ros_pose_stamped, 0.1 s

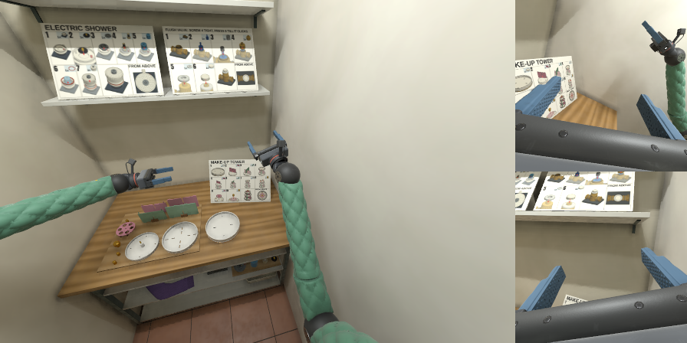R 815 47 1395, 85 48 24, 42 -87 26, 110. L 759 480 1226, 44 -90 -1, -88 -43 20, 110. Base. Camera 149 16 1715, 80 6 -59, 8 -100 0
right_pose: {position: {x: 0.8154, y: 0.0474, z: 1.3954}, orientation: {x: -0.569, y: -0.237, z: -0.782, w: 0.093}}
right_gripper: {position: 0.1100}
left_pose: {position: {x: 0.7595, y: 0.4797, z: 1.2262}, orientation: {x: 0.638, y: -0.311, z: 0.556, w: 0.432}}
left_gripper: {position: 0.1100}
base: {forward: 0.0000, left: 0.0000, turn_left: 0.000}

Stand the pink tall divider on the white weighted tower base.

right_pose: {position: {x: 0.8158, y: 0.0476, z: 1.3952}, orientation: {x: -0.570, y: -0.237, z: -0.781, w: 0.093}}
left_pose: {position: {x: 0.7738, y: 0.4851, z: 1.1996}, orientation: {x: 0.669, y: -0.344, z: 0.519, w: 0.407}}
left_gripper: {position: 0.1030}
base: {forward: 0.0000, left: 0.0001, turn_left: 0.000}
